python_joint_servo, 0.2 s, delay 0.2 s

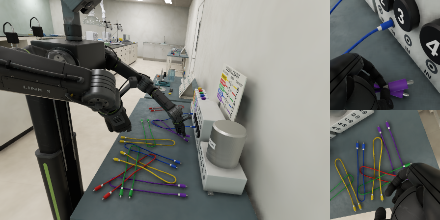R joints 26 110 -34 129 138 -57 73, 328 -254 363, -24 92 -32, 43 -19 -88, 11, tips 14 23 91, 15 56 92, 5 37 62, -8 34 55, -18 33 50. L joints 53 26 -80 70 30 -75 151, 599 184 34, 38 -28 -88, -6 -96 28, 0, tips 14 -38 91, 15 -52 92, 5 -38 53, -8 -36 47, -18 -35 43. Torso joints 876. Base. Camera 470 -755 628, -1 91 -41, 99 6 9
right.servo_j([0.454, 1.922, -0.591, 2.253, 2.416, -0.991, 1.277])
right.gripper.move(0.011)
right.move_thumb(0.014, 0.023, 0.091)
right.move_index(0.015, 0.056, 0.092)
right.move_middle(0.005, 0.037, 0.062)
right.move_ring(-0.008, 0.034, 0.055)
right.move_little(-0.018, 0.033, 0.050)
left.servo_j([0.924, 0.451, -1.402, 1.215, 0.531, -1.311, 2.642])
left.gripper.move(0.000)
left.move_thumb(0.014, -0.038, 0.091)
left.move_index(0.015, -0.052, 0.092)
left.move_middle(0.005, -0.038, 0.053)
left.move_ring(-0.008, -0.036, 0.047)
left.move_little(-0.018, -0.035, 0.043)
torso.move(0.876)
base.move(0.000, 0.000, 0.000)

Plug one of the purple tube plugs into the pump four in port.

right.servo_j([0.455, 1.923, -0.592, 2.253, 2.417, -0.991, 1.276])
right.move_thumb(0.015, 0.023, 0.090)
right.move_index(0.015, 0.055, 0.092)
right.move_ring(-0.009, 0.034, 0.055)
right.move_little(-0.018, 0.033, 0.051)
left.servo_j([0.930, 0.405, -1.389, 1.119, 0.533, -1.300, 2.641])
left.move_thumb(0.015, -0.044, 0.088)
left.move_index(0.016, -0.046, 0.090)
left.move_ring(-0.009, -0.037, 0.047)
